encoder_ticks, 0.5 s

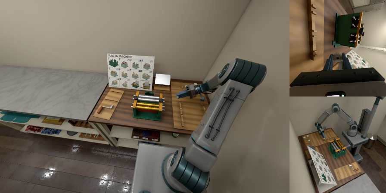R joints 26 43 3 98 47 83 118, 528 -27 96, -10 86 -50, -17 48 86, 27. Torso joints 509. Base. Camera 0 161 658, 65 9 -75, 14 -99 0
2344,2533,2079,3161,2586,2992,3389,27,509,0,0,2048

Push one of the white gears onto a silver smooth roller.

2389,2572,2142,3282,2720,3047,3337,0,509,0,0,2048
